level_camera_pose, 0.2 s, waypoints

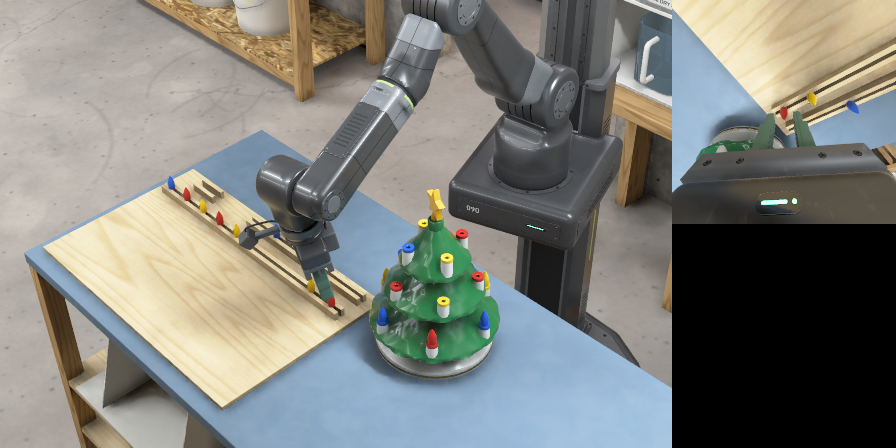R -75 1226 1363, 19 98 6, -26 0 96, 26. Base. Camera 1298, -3 63 78, 100 4 0
R481807591519598506474500596026 B500500500

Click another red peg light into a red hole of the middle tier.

R482812591
